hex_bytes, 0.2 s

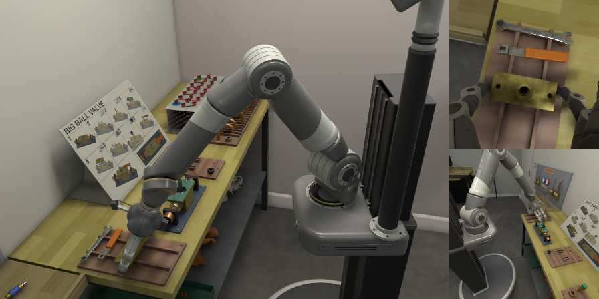R -311 902 949, -41 91 8, 16 -2 99, 132, tips 0 -79 175, 30 124 157, 0 76 178, -30 125 157. Base. Camera 932, -2 52 85, 100 4 0

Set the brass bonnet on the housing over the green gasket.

80080080080080080040F80082681A8007F08108007A881A800800800800800800
